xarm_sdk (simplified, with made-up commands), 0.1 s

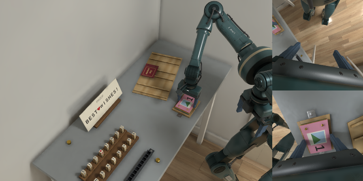R 313 -326 36, 0 0 -100, 61 -79 0, 79. L 284 53 320, 0 0 -100, 0 100 0, 110. Base. Camera 880 534 1155, -22 -66 -72, -95 32 0
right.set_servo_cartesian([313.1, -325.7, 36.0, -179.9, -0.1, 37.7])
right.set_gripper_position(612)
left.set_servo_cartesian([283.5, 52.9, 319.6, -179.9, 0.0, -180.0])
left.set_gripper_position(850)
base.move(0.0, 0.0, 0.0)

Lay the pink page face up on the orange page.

right.set_servo_cartesian([313.0, -325.7, 36.1, -179.8, -0.1, 37.7])
right.set_gripper_position(724)
